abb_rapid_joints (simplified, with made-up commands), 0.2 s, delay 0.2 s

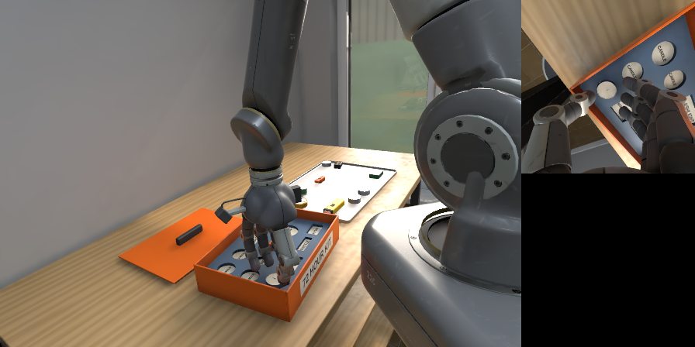R joints 70 25 8 138 -14 22 16, 225 -305 81, -1 3 -100, 24 -97 -3, 44, tips 0 -34 176, 30 32 178, 0 33 178, -30 33 178. Torso joints 860. Base. Camera 315 243 484, -13 -93 -35, -98 18 -9
MoveAbsJ [69.6,25.0,8.0,137.6,-14.2,22.5,16.3], v10, fine, tool0;
g_MoveTo 43.7;
Set_thumb [0.0,-34.4,176.1];
Set_index [30.3,32.1,177.8];
Set_middle [0.0,32.6,178.4];
Set_ring [-30.3,32.5,177.9];
Set_torso [860.3];
Set_base [0.0,0.0,0.0];

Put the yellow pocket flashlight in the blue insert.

MoveAbsJ [82.9,24.3,11.0,130.9,-17.7,31.5,-1.5], v300, fine, tool0;
g_MoveTo 33.1;
Set_thumb [0.0,-29.4,176.1];
Set_index [30.3,28.1,177.8];
Set_middle [0.0,26.6,178.4];
Set_ring [-30.3,27.5,177.9];
Set_base [0.1,0.0,0.0];
